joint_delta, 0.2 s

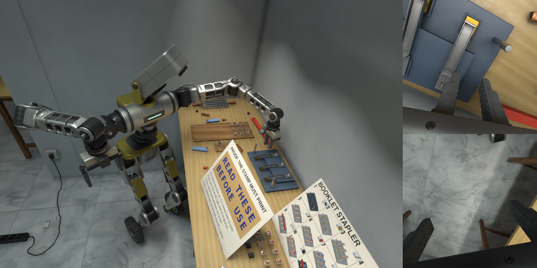R joints 2 123 20 112 129 -95 29, 318 -340 324, 0 0 -100, 0 100 0, 110. L joints 107 68 -120 70 101 -79 71, 456 518 91, 0 0 -100, -95 30 0, 29. Torso joints 370. Base. Camera 985 -494 1009, -57 53 -63, 66 75 4

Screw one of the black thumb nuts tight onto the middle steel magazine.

R499501501501501502501500 B500500566
